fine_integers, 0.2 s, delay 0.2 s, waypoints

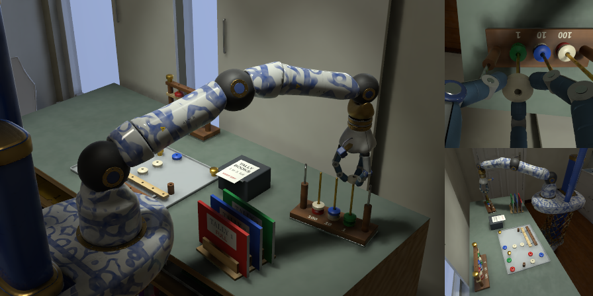R 639 -270 176, 0 0 -100, 38 93 0, 27, tips 0 -22 146, 18 10 146, -18 10 146. Base. Camera -578 -989 1029, 62 61 -49, 70 -72 -1
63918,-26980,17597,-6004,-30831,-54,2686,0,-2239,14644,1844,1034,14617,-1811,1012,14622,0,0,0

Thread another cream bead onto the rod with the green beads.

63985,-26972,14221,-6132,-30887,-129,1256,0,-1090,14182,621,170,14017,-583,153,14010,17,-32,1
